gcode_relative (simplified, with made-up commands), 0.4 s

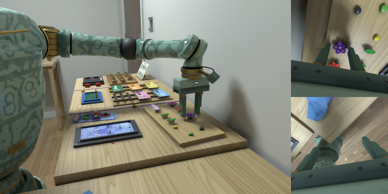R 385 -255 1025, 0 0 -100, 0 -100 0, 110. L 638 266 835, 0 -1 -100, -77 -64 1, 45. Base. Camera 702 -398 1103, -30 90 -31, 95 30 -3

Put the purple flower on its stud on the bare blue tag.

T2 G91 G1 X0.1 Y-0.5 Z0.2 A0.0 B0.0 C0.0 S27.0
